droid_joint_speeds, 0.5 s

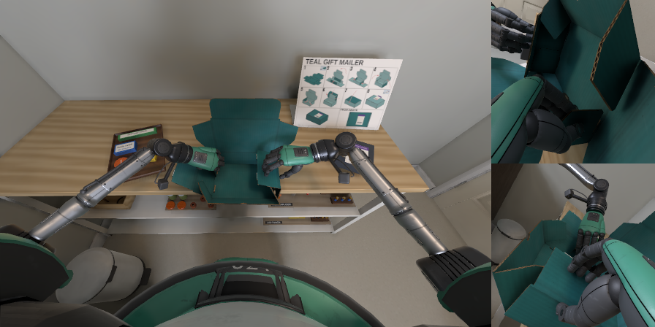R joints 20 35 -25 98 97 -73 -72, 407 -82 94, -1 42 -91, -3 91 42, 47, tips 15 17 124, 21 77 126, 4 80 126, -12 77 122, -27 80 109. L joints 21 46 -35 103 78 -53 -87, 462 138 47, 48 -10 -87, 17 99 -2, 0, tips 16 -40 123, 20 -53 125, 4 -50 124, -12 -51 120, -28 -50 109. Torso joints 314. Base. Head 2 50. Camera 100 3 561, 60 3 -80, 4 -100 0

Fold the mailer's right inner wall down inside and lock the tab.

[0.04, 0.01, -0.05, 0.02, -0.09, 0.00, 0.08, 0.55, 0.000, 0.000, 0.000, 0.000, 0.000, 0.000, -0.001, -0.007, -0.001, 0.000, 0.000, 0.000, 0.000, 0.000, 0.000, 0.00, 0.00, 0.00, 0.00, 0.00, 0.00, 0.00, 1.00, -0.002, 0.024, 0.013, 0.001, -0.019, 0.012, 0.000, -0.005, 0.003, 0.000, 0.000, 0.000, 0.000, 0.000, 0.000, 0.000, 0.000, 0.000, 0.000, 0.00, 0.00]
